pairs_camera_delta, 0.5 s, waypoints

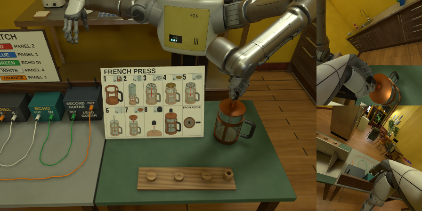R -338 -314 1073, 2 74 67, -30 64 -71, 104, tips 9 -10 133, 25 112 135, 7 113 135, -11 113 131. L 284 -42 890, 2 75 66, -75 45 -48, 19, tips 16 -34 133, 26 -67 135, 8 -70 135, -11 -47 60. Base. Camera 803, -2 -74 -67

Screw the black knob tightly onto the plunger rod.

R: position x=+0 y=+0 z=+0 | L: position x=+2 y=-1 z=+2 rotation rx=-1.3 ry=-47.2 rz=-41.6 grip=-15 thumb thumb_x=-3 thumb_y=-35 thumb_z=-15 index index_x=-3 index_y=+16 index_z=-6 middle middle_x=-1 middle_y=+19 middle_z=-9 ring ring_x=+0 ring_y=+0 ring_z=+0 | base forward=+0 left=+0 turn_left=+0.0
